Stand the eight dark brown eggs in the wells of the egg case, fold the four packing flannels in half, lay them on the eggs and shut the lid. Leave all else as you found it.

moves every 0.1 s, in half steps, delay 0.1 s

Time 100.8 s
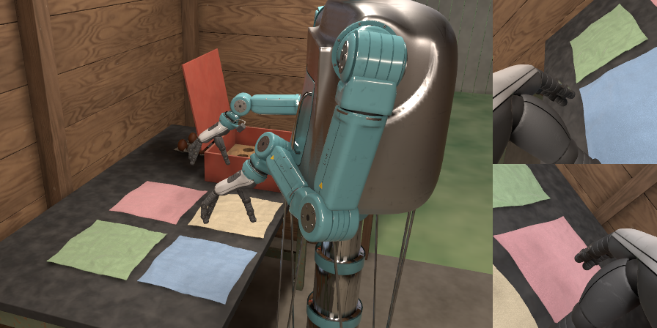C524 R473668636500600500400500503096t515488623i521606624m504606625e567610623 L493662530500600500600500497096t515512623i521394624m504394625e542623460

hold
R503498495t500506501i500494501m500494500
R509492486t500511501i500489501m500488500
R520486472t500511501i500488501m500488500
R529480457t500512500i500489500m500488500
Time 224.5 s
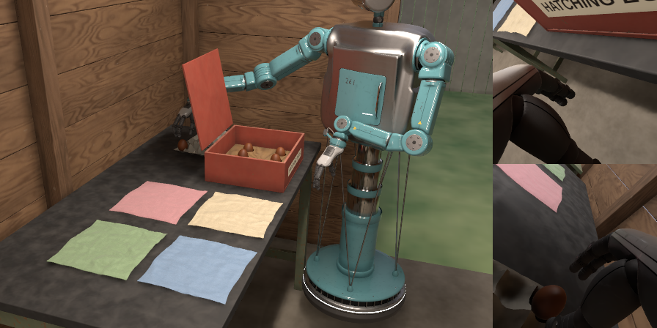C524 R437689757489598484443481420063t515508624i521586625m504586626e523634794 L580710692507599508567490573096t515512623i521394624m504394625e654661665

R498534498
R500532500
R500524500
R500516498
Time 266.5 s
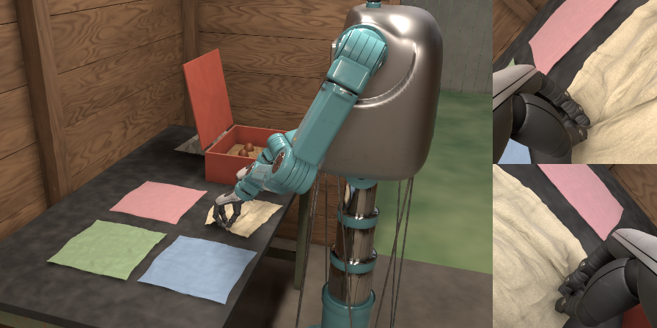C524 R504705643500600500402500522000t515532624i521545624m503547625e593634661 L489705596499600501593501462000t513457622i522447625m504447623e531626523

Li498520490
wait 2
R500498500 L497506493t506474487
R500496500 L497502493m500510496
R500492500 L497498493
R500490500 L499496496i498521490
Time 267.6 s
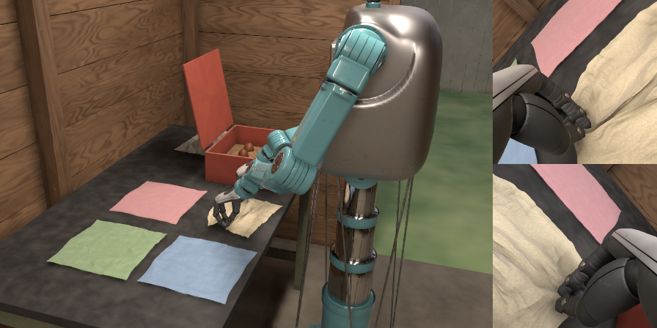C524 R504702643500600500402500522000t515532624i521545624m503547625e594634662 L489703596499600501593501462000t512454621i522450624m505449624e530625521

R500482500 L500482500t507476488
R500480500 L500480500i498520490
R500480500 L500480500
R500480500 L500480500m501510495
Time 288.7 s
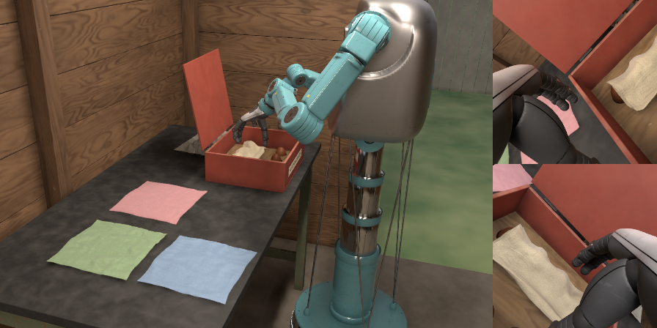C524 R523661710500600500403500522084t515497625i521597625m504596625e609631738 L507661664500600499592500461084t515503624i521404625m504404625e541617582

B500557498
B500560498
B499564498
B499566498
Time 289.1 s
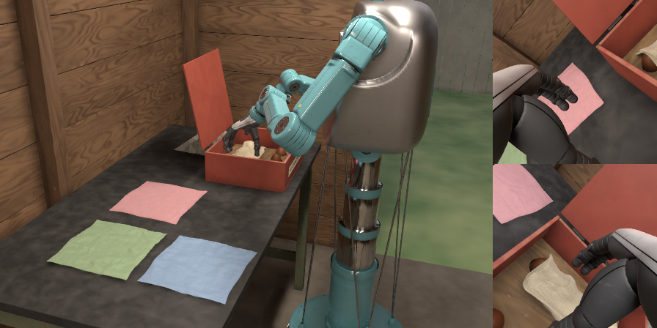C524 R515661686500600500403500523084t515497625i521597625m504596625e602631714 L500661640500600499592500461084t515503624i521404625m504404625e533617558

B500568498
B500570499
B499571499
B499571498
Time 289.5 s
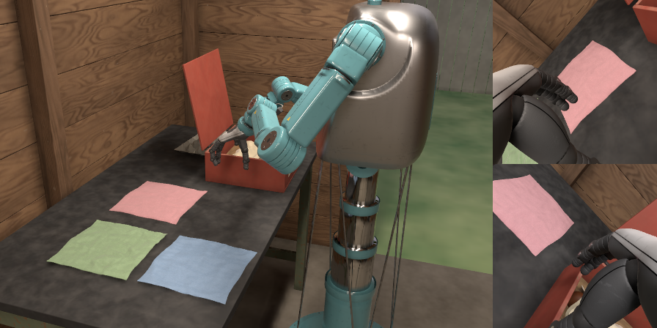C524 R506661658500600500403500523084t515497625i521597625m504596625e593631684 L490661612500600499592500460084t515503624i521404625m504404625e523617529

B500571498
B500570498
B500568498
B500567498
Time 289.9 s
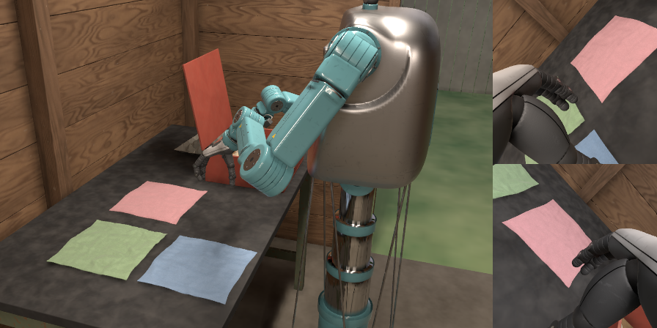C524 R496661628500600500403500524084t515497625i521597625m504596625e583631654 L480661582500600499592500460084t515503624i521404625m504404625e512617499

B499565498
B499561498
B500558499
B500554499
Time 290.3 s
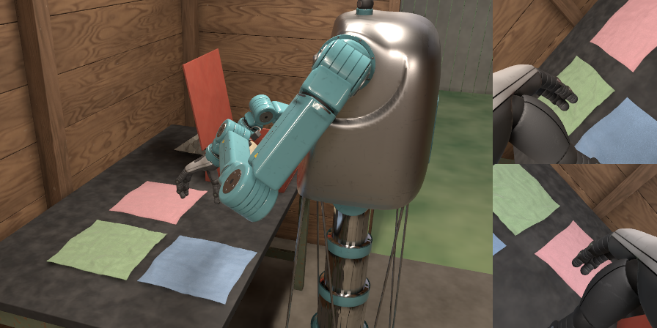C524 R487661600500600500403500525084t515497625i521597625m504596625e575631626 L471661555500600499591500459084t515503624i521404625m504404625e503617472

B500550499
B499545499
B499540499
B500535499
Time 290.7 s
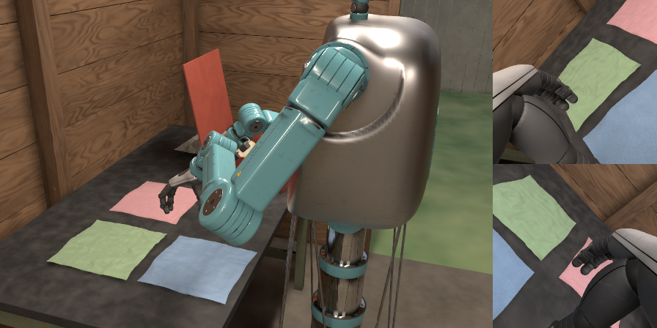C524 R480661579500600500403500525084t515497625i521597625m504596625e567631605 L463661534500600499591500459084t515503624i521404625m504404625e495617451

B500529499
B500523499
B500517499
B500511500
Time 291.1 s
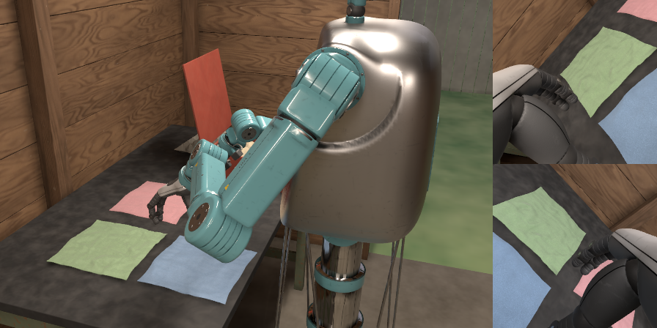C524 R475661567500600500403500525084t515497625i521597625m504596625e563631592 L459661521500600499591500459084t515503624i521404625m504404625e490617438

B500505500
hold
hold
hold
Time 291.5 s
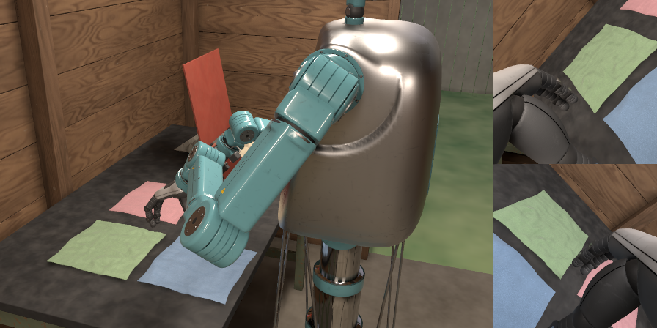C524 R474661564500600500403500525084t515497625i521597625m504596625e562631589 L458661518500600499591500458084t515503624i521404625m504404625e489617435

hold
R502510500i500498500m500499500 L500510498t500497500i500503500m500502500
R504522501t500506500i500493500m500493500 L504522501t500492500i500508500m500508500
R508540502t500511500i500489500m500489500 L508540502t500494500i500506500m500511500
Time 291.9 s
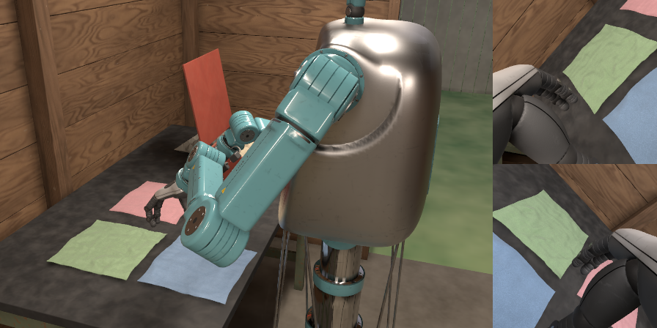C524 R475662564500600500403500525084t515497625i521596625m504596625e563631589 L458662519500600499591500458083t515502624i521404625m504404625e489617435

R510556502500502500500i500495500m500495500 L510554502t500495500i500506500m500505500
R509566504t500503500i500495500m500495500 L510566500502498500500i500501500
R512570502t500502500 L510570500t500491500i500506500m500501500
R512570502t500504500i500495500 L512572500t500498500i500503500m500502500
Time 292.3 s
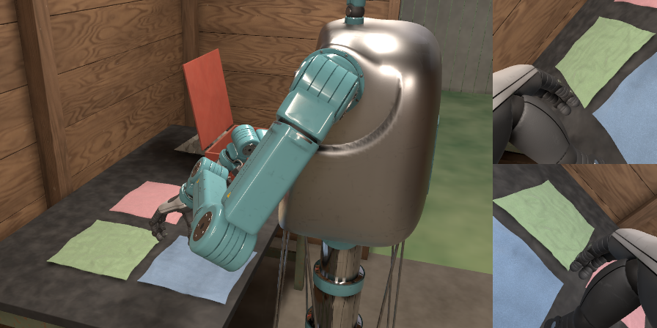C524 R476673565500600500403500526066t515507625i521588625m504588625e567632589 L460673519500600500591500459069t515495624i521412625m504412625e493620436

R514570503500502502500t500500499i500499500 L512572502t500495500i500504500e518514510
R511568504t500502500i500498500m500498500 L510570502502500502500t500501500i500500501m500502500e516512512
R510566502500502500500t500499500i500501500m499500500 L508564500i500499500
R506558501m500501500 L506556501i500499500
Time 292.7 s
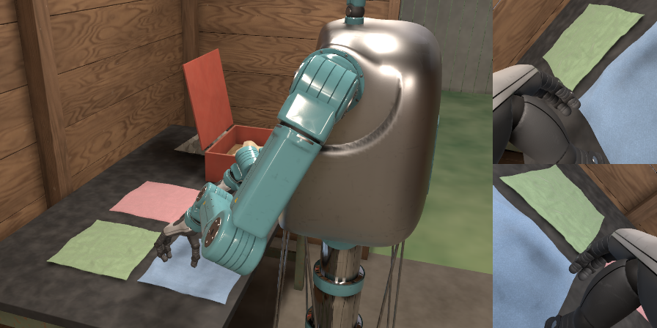C524 R479688566500600500404500527062t515508624i521584625m504585625e571633587 L462688519499600500591501459061t515491624i521415625m504414625e498624438

R504550501m500501500 L504550501
R502542500 L504542501
R502534500 L500534498
R500524500 L500524500
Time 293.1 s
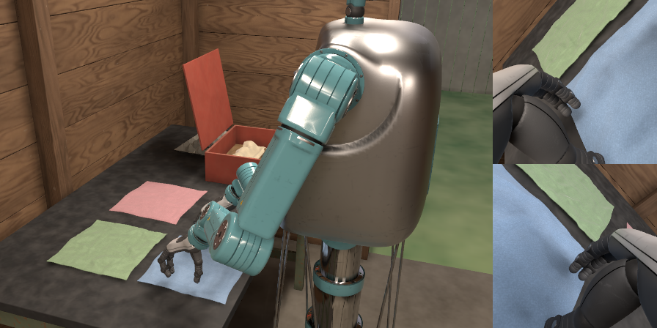C524 R480699566500600500404500527062t515508625i521585625m504586625e570633584 L463699519499600500591501459062t515492624i521415625m504415625e501626441

R500514502 L500516500
R500506502
R500502500
hold
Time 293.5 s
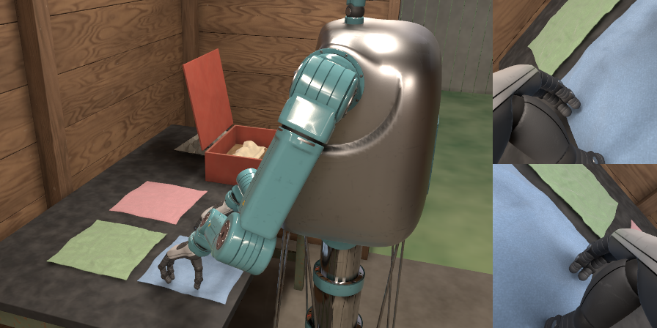C524 R480703566500600500404500527062t515508625i521585625m504586625e570633583 L463703519499600500591501459062t515492624i521415625m504415625e502627443

L500500500
hold
hold
R500500502 L500500502
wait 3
R500502500 L502502500
R502504500e497500505 L502506500
R500508500 L500508500
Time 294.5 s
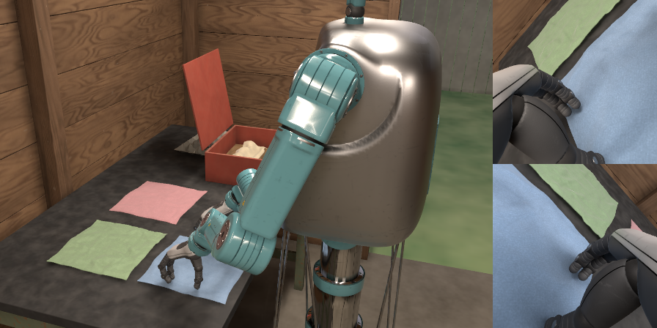C524 R480703566500600500404500527062t515508625i521585625m504586625e570633583 L463703520499600501591501459062t515492624i521415625m504415625e502627443

R500510502 L500510500
R500512500 L500510500
R500510500 L500510500
R500508500502500500500 L500508500
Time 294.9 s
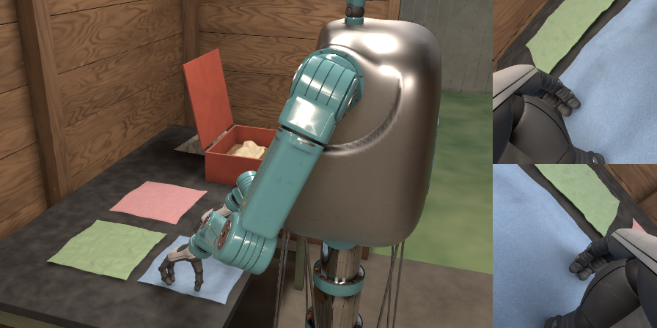C524 R480705566500600500404500527062t515508625i521585625m504586625e569633584 L463705520499600501591501459062t515492624i521415625m504415625e503627444

R502508500 L500508500
R502508500t500501500
hold
Rt499502500 Lm500499501
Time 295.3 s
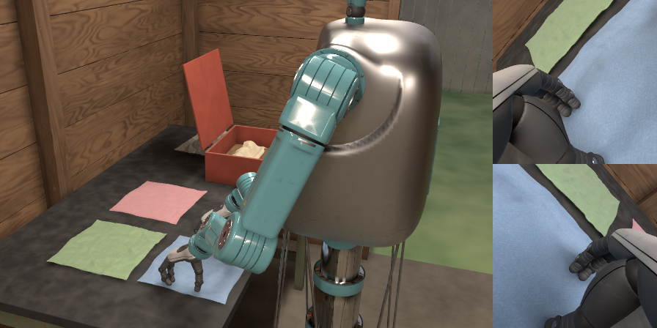C524 R480706566499600501404499527063t515507625i521585625m504585625e569633583 L463706520499600501591501459063t515493624i521415625m504415625e503627445

hold
Rt499503500i500497500m500497500 Lt501496500i500503500m500502500
Rt500505500i500495500m500495500 Lt501494500i500505500m500505500
hold
Ri500495500m500495500 Lt501499500i500505500
Rt500501500i500495500m500495500 Li500505500m501500500
Ri500495500m500495500 Li500505500
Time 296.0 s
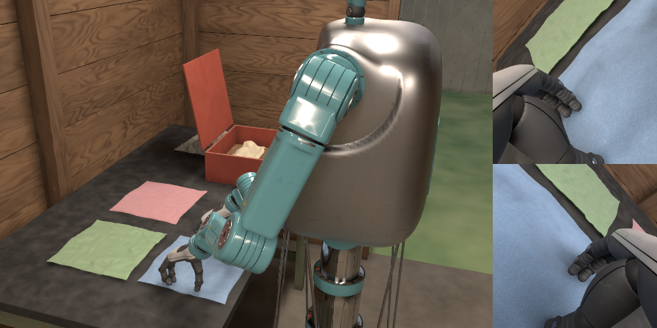C524 R480706566499600501404499527059t515507624i521580626m504583625e569633583 L463706520499600501591501459059t514493624i521420625m504417625e503627445

Ri500495500m500495500 Li500505500
Rt500501500i500495500m500495500 Li500505500
Ri500494500m500495500
Ri500494500m500495500 Li500502499
Ri500494500m500495500 Lt501485500i500509499m500504500
Ri500498499m500495500 Lt502472497i499516497m500508499
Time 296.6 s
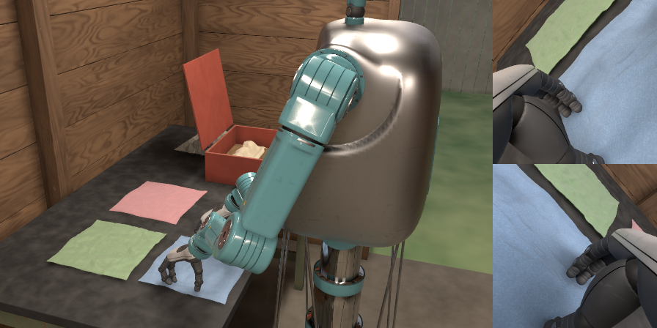C524 R479705566499600501404499527056t515506624i521576626m504577625e569633583 L463706520499600501591501459059t514493624i521423625m504417625e503627445

Rm500495500 Lt503462493i499521495m500513498
Rm500495500 Lt504464492i499518495m500514498
Rm500495500 L496508499t503472492i500515496m500513498
Rt500503500m500499500 Lt501485495i500511497m500513498
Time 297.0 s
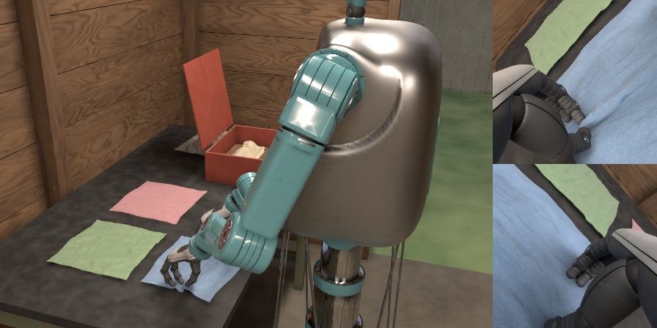C524 R480706566499600501404499527053t515506624i521574625m504573626e569633583 L463706520499600501591501459009t517460619i520444621m504428623e503628445

Rt500516499i500493499m500496498 Li500512497m500512498
Rt501529497i499485497m500492497 Lt501486494i499513496m500510498
Rt502538492i499479494m501487496 L501506496t501484493i499515495m500508499
Rt503537492i499482495m501489497 Lt501483493i499516494m500507499
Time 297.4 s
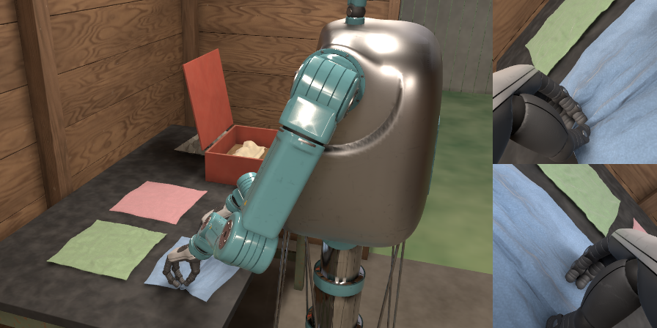C524 R481706566500600500404500527037t515514624i521564623m504568623e569633583 L463706520499600501591502459002t518459620i520445623m504439622e503628445

Rt503529491i500486496m500489498 Lt501481492i499517493m500507498
R498502500t498487505i501512505m499504503 Lt501480491i499518493m500508498
Rt498484505i501513505m499502504 Lt502479491i500519493
Rm500501504 Li502520492m501508498
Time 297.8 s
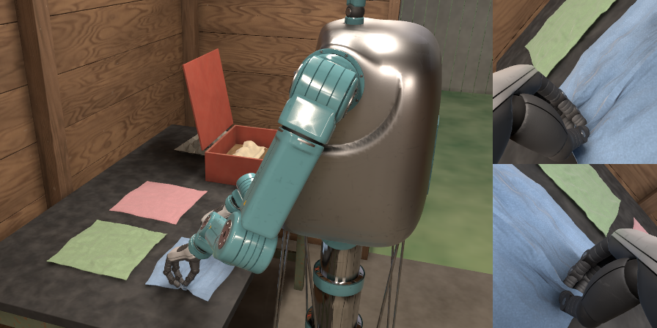C524 R480706566499600501404499527006t516537621i521556622m504559622e569633583 L463705520499600501591502459000t517459621i520446624m504443623e503628445

Lt501478490i497520491m501506498
Rm500497501 Li497517492m501507499
Rm500496500 Li498518491m501507498
Rm500496500 Lt503482491i498519490
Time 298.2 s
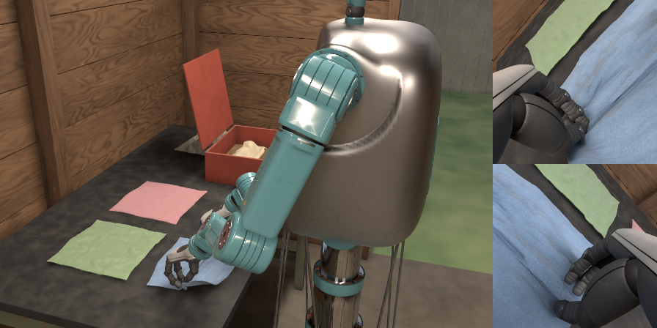C524 R480706566499600501404499527019t516527624i521564625m504558625e569633583 L463706520499600501591502459000t516454619i521449624m504446623e503628445

Rt500501500i500499500m500499500 Lt503481491i497520490m500507497
Rt501514497i499491498m500496498
Rt502526492i499484495m501492496
Rt503532488i499481492m501490495 Lm501508498
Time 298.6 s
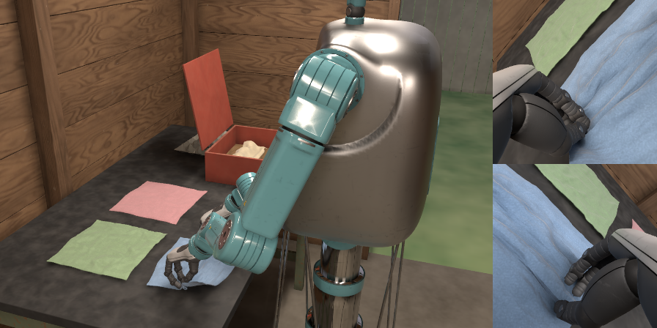C524 R480706566499600501404499527013t516530623i521560624m504556624e569633583 L463706520498600501591502459000t516453620i522449625m504446623e503628445

Rt503527489i500486494m500491497 Lt503481490m501508497
Rm500492497 Lt503480490i497521490
Ri499488495 Lm501508497
Rt502522490i498486494m501492497
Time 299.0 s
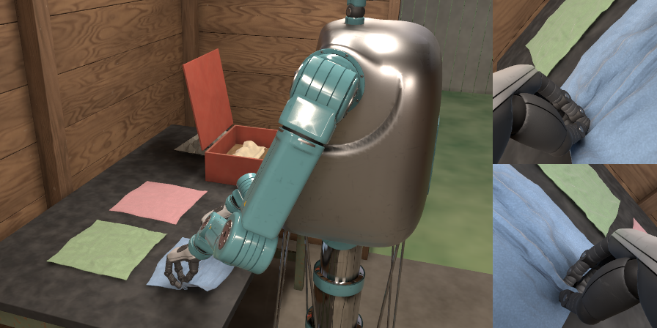C524 R480706566499600501404499527000t517541621i522554623m504551623e569633583 L463706520498600501591502459000t515454620i522450625m504446623e503628445

Rt502522490i498485494m501491497 Lm501509497
Li497522489
Rt502524489i500484493m500491496 Lt503479489
Rm500491496 Lt503478489
Ri501484493
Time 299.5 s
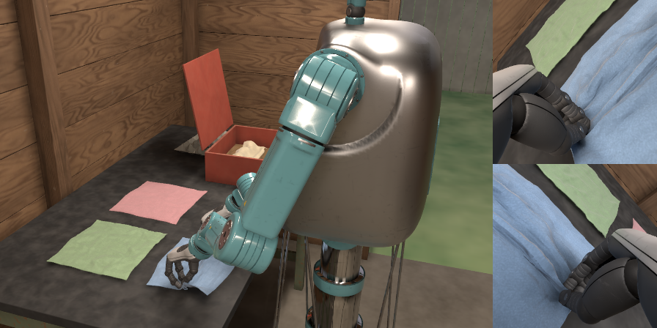C524 R480706566499600501404499527000t516540622i519554623m504550624e569633583 L463705520498600501591502459000t516454621i522450625m504447624e503628445

Rt503525488i501483492m501490495
Lm501509496
Rt502525488
Ri493485493
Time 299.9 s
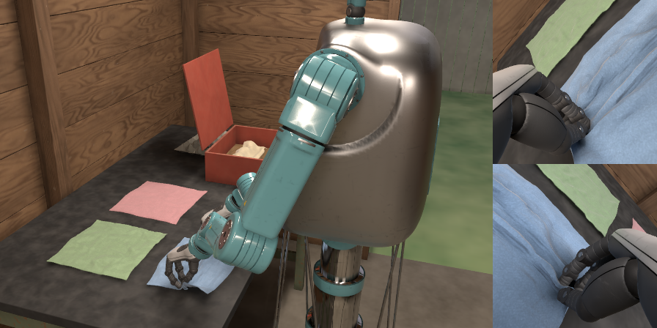C524 R480706567499600501404499527000t519541622i527552623m505546623e569633583 L463705520498600501591502459000t516454621i522450626m504446624e503628445

Rt500525488m500494497
Rm500494497
hold
R500504498t500526487 L503508496
R500500498 L503504496
